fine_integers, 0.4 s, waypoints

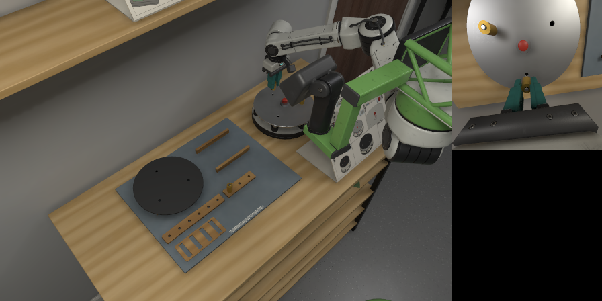R 946 -88 125, 0 0 -100, -17 99 0, 19. Base. Camera 53 665 1120, 55 -32 -77, -52 -85 -1
94581,-8753,12454,-2682,31265,3,1870,0,0,0

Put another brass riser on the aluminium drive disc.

94590,-8763,10225,-2680,31262,12,0,18,-3,0
